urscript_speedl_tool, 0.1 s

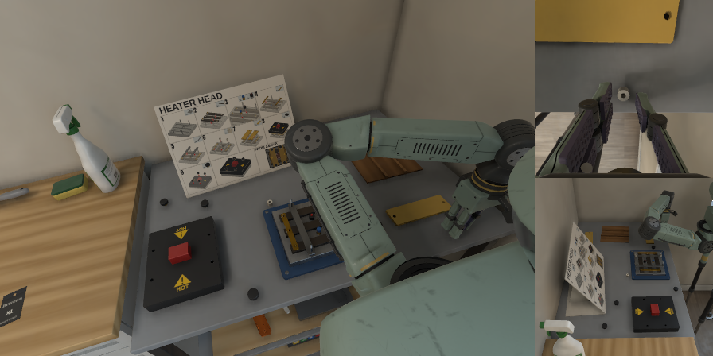R 406 568 366, 0 100 0, 97 0 25, 28. Base. Camera 1459, -8 69 72, 99 11 0

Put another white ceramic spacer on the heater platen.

speedl(in_tool([0.003, -0.008, 0.057, 0.00, 0.00, 0.00]), a=5)
rq_move(196)
set_base([0.000, 0.000, 0.00])
